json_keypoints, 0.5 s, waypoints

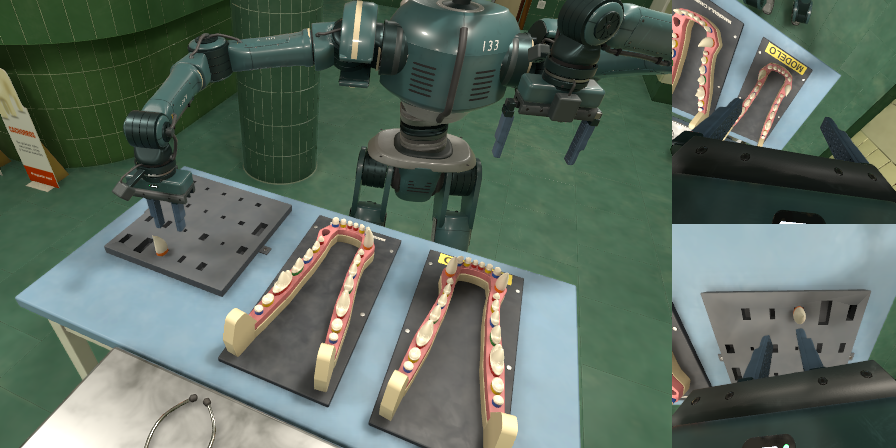R 417 -551 83, 0 0 -100, -9 -100 0, 34. L 416 100 320, 0 0 -100, 0 100 0, 110. Base. Camera 1074 -199 677, -76 -2 -64, -8 99 6
{"right": {"points": [416.9, -551.7, 203.1, 419.4, -524.2, 83.2, 414.5, -578.1, 83.0]}, "left": {"points": [416.1, 100.4, 440.1, 416.2, 165.3, 320.1, 416.2, 35.3, 320.2]}, "base": [0.0, 0.0, 0.000]}

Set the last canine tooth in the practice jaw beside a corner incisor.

{"right": {"points": [421.1, -580.5, 174.1, 429.2, -555.1, 54.0, 412.9, -606.8, 54.2]}, "left": {"points": [416.5, 100.4, 440.1, 416.5, 165.3, 320.0, 416.5, 35.3, 320.1]}, "base": [-0.1, 0.0, 0.000]}
